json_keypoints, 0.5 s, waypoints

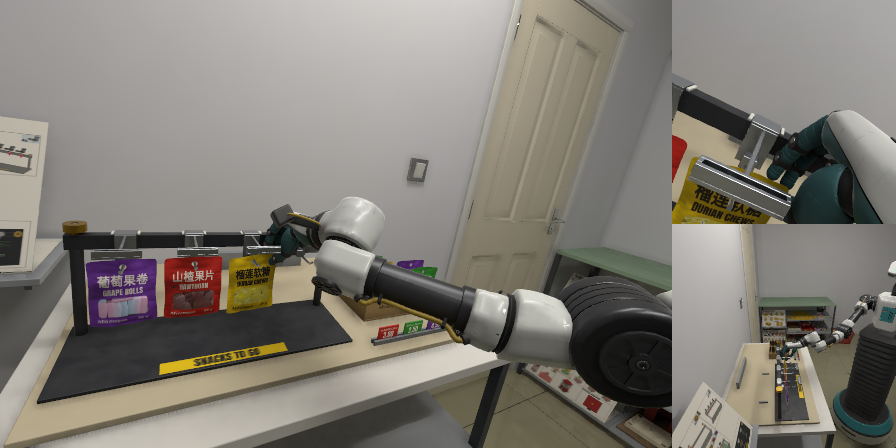R 778 -347 1014, 51 -15 -85, 62 -61 49, 6, tips 15 36 124, 24 57 125, 6 57 126, -10 40 66, -22 40 59. Base. Camera 497 151 1230, 30 -92 -24, -93 -34 14
{"arm": {"points": [716.3, -329.1, 1115.0, 769.6, -339.0, 1007.1, 786.1, -355.2, 1020.0], "thumb": [15.0, 35.9, 124.0], "index": [23.8, 57.4, 125.4], "middle": [6.3, 57.2, 125.6], "ring": [-10.2, 39.8, 66.1], "little": [-22.0, 39.9, 58.7]}, "base": [0.0, 0.0, 0.000]}

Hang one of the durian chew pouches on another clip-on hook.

{"arm": {"points": [717.1, -329.2, 1115.4, 772.7, -340.8, 1009.2, 785.1, -353.4, 1018.9], "thumb": [14.9, 42.3, 123.2], "index": [23.0, 52.2, 124.7], "middle": [6.5, 51.6, 124.2], "ring": [-10.3, 39.8, 65.4], "little": [-21.0, 38.9, 59.6]}, "base": [-0.1, 0.1, 0.000]}
